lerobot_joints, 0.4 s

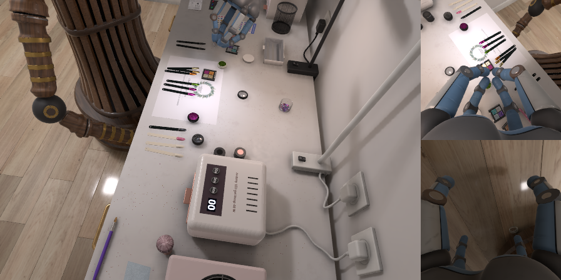R joints 44 40 -127 74 39 -55 -100, 453 -126 89, -1 0 -100, -97 26 1, 195, tips 0 -110 179, 109 0 179, 0 110 178, -110 0 179. L joints 71 92 -78 123 121 -65 104, 562 169 872, 5 -64 -77, -60 -63 49, 15, tips 0 17 179, 17 0 179, 0 -17 179, -17 0 179. Torso joints 19. Camera 1131 -360 1442, -40 38 -84, 61 79 7
{"right_j1.pos": 44.1, "right_j2.pos": 39.8, "right_j3.pos": -126.5, "right_j4.pos": 74.2, "right_j5.pos": 39.2, "right_j6.pos": -55.0, "right_j7.pos": -100.3, "right_grip.pos": 100, "right_thumb_x.pos": 0.0, "right_thumb_y.pos": -109.6, "right_thumb_z.pos": 179.0, "right_index_x.pos": 109.5, "right_index_y.pos": -0.1, "right_index_z.pos": 178.6, "right_middle_x.pos": 0.4, "right_middle_y.pos": 109.5, "right_middle_z.pos": 178.3, "right_ring_x.pos": -109.7, "right_ring_y.pos": 0.0, "right_ring_z.pos": 178.5, "left_j1.pos": 70.6, "left_j2.pos": 92.2, "left_j3.pos": -78.2, "left_j4.pos": 122.6, "left_j5.pos": 120.7, "left_j6.pos": -65.1, "left_j7.pos": 103.9, "left_grip.pos": 8, "left_thumb_x.pos": 0.0, "left_thumb_y.pos": 17.5, "left_thumb_z.pos": 178.7, "left_index_x.pos": 17.2, "left_index_y.pos": 0.2, "left_index_z.pos": 178.8, "left_middle_x.pos": 0.2, "left_middle_y.pos": -16.9, "left_middle_z.pos": 178.8, "left_ring_x.pos": -17.1, "left_ring_y.pos": 0.3, "left_ring_z.pos": 178.6, "t1.pos": 19.2}

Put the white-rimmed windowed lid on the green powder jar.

{"right_j1.pos": 40.5, "right_j2.pos": 37.4, "right_j3.pos": -125.5, "right_j4.pos": 71.3, "right_j5.pos": 37.7, "right_j6.pos": -53.7, "right_j7.pos": -100.5, "right_grip.pos": 100, "right_thumb_x.pos": 0.0, "right_thumb_y.pos": -109.5, "right_thumb_z.pos": 178.2, "right_index_x.pos": 109.4, "right_index_y.pos": -0.1, "right_index_z.pos": 178.7, "right_middle_x.pos": 0.4, "right_middle_y.pos": 109.5, "right_middle_z.pos": 178.4, "right_ring_x.pos": -109.6, "right_ring_y.pos": 0.0, "right_ring_z.pos": 178.3, "left_j1.pos": 70.6, "left_j2.pos": 92.2, "left_j3.pos": -78.2, "left_j4.pos": 122.6, "left_j5.pos": 120.7, "left_j6.pos": -65.1, "left_j7.pos": 103.9, "left_grip.pos": 8, "left_thumb_x.pos": 0.0, "left_thumb_y.pos": 16.8, "left_thumb_z.pos": 179.0, "left_index_x.pos": 16.9, "left_index_y.pos": 0.2, "left_index_z.pos": 178.9, "left_middle_x.pos": 0.2, "left_middle_y.pos": -17.1, "left_middle_z.pos": 179.0, "left_ring_x.pos": -17.0, "left_ring_y.pos": 0.3, "left_ring_z.pos": 178.6, "t1.pos": 19.2}
